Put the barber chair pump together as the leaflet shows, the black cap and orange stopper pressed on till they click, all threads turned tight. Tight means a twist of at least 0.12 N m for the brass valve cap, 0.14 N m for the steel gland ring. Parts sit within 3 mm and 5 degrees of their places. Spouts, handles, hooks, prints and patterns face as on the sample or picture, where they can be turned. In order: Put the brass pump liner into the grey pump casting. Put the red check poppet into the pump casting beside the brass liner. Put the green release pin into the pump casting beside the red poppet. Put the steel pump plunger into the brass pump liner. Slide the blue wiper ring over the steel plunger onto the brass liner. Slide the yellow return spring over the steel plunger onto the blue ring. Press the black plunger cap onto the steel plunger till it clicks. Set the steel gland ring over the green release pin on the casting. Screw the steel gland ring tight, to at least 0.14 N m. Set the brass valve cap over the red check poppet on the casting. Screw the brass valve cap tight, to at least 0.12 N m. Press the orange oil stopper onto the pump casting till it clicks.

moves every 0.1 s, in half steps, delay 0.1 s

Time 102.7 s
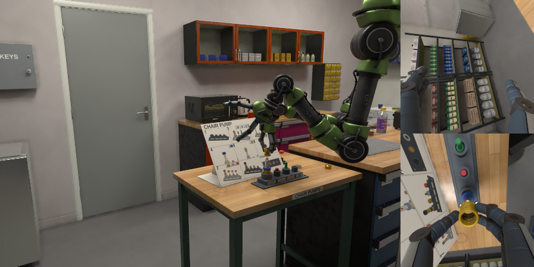C511 R582590599500600499545499411024t500480645i512521646m488521647e673557594 L532543534408534520533594493126t500575645i512426647m488426647e640567512

R504514501
R504514501
R504514501
R504514501
R504514501
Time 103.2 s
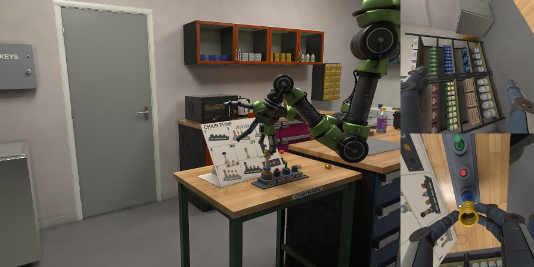C511 R582592600500600498545498411024t500480645i512521646m488521647e674558595 L532543534408534520533594493126t500575645i512426647m488426647e640567512

R503514499
R503514499
R503514499
R504514501
R504514501
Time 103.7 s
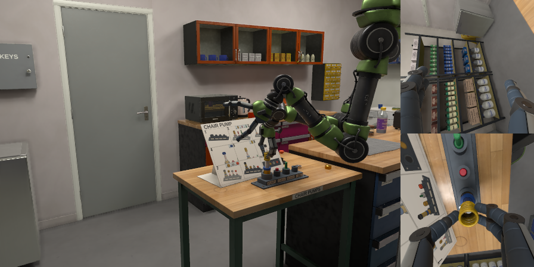C511 R582595600500600498545498411024t500480645i512521646m488521647e674558595 L532543534408534520533594493126t500575645i512426647m488426647e640567512

R504514501
R504514501
R502514501
R502514501
R503514499
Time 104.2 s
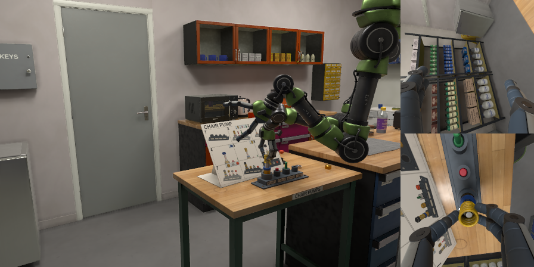C511 R582599600500600498545498411024t500480645i512521646m488521647e675558595 L532543534408534520533594493126t500575645i512426647m488426647e640567512

R504514499
R504512499
R504512501
R502512501
R502514501
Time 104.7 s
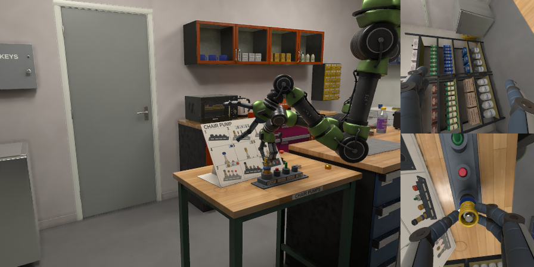C511 R582601600500600498545498411024t500480645i512521646m488521647e675559595 L532543534408534520533594493126t500575645i512426647m488426647e640567512

R502514501
R502512501
hold
hold
hold
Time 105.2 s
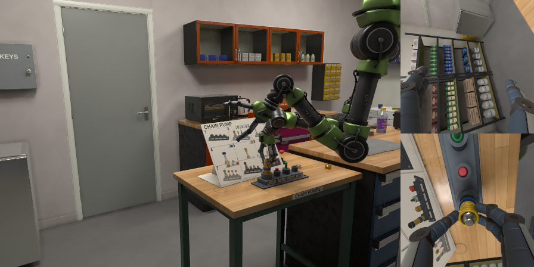C511 R582604600500600498545498411024t500480645i512521646m488521647e676559595 L532543534408534520533594493126t500575645i512426647m488426647e640567512

hold
R504498501500502500500t500504499i500497499m500496499
Rt500499500i500499500m500499500
Rt500499500i500502500m500502500
Rt500498500i500503500m500503500
Rt500497500i500504500m500504500
Rt500492500i500507500m500507500
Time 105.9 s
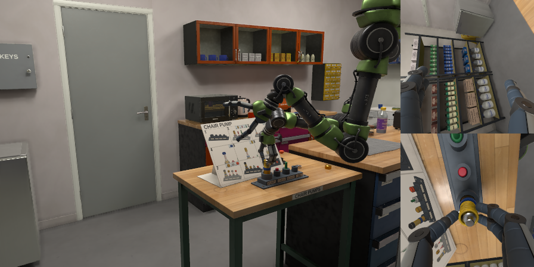C511 R582604600500600498544498410029t500477645i512523646m488523647e676559595 L532543534408534520533594493126t500575645i512426647m488426647e640567512

Ri500505500
R503498499
hold
R503494499i500501500
R504488501
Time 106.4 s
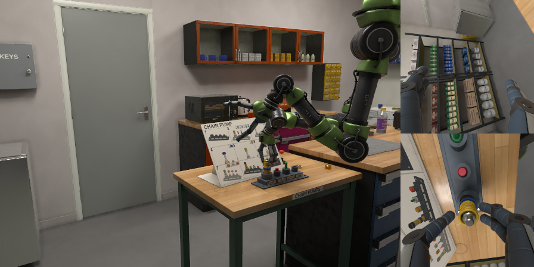C511 R582604600500600498544498410042t500470646i512528646m488529647e675559595 L532543534408534520533594493126t500575645i512426647m488426647e640567512

R504470501
R505450504
R512426513
R526412530500498500500t500496500i500504500m500504500
R550422558
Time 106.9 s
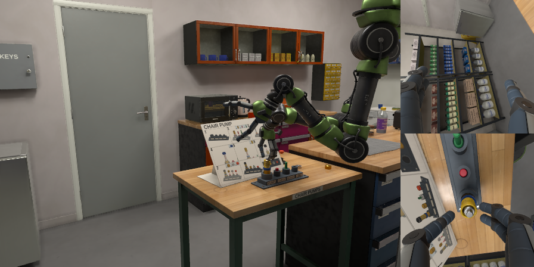C511 R583596600500600498544498410043t500470646i512529646m488530647e675558595 L532543534408534520533594493126t500575645i512426647m488426647e640567512

R572442586501500498500
R588470607
R597490616503506499500
R598504619502508501500
R596510620502510501500
